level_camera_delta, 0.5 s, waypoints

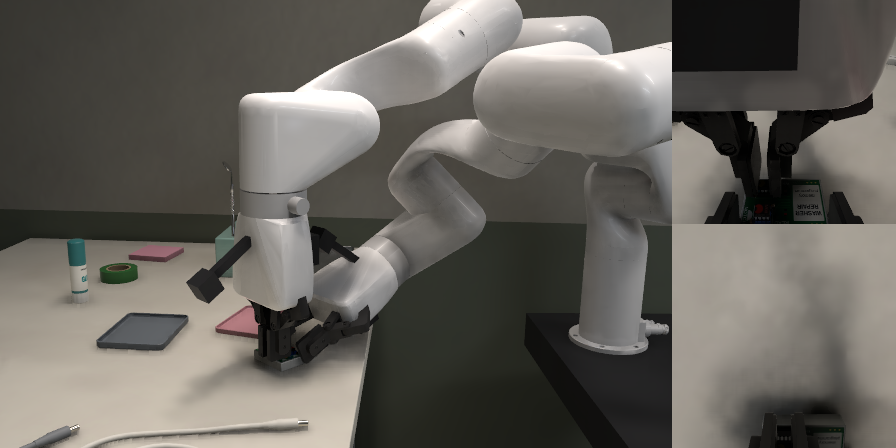R -72 306 762, -1 100 0, -67 -1 74, 8. L -48 321 802, -68 39 -62, -67 0 74, 54. Camera 347, 0 22 98, 100 0 0

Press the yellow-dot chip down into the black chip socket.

R499500501500500500515 L500501500500500500513
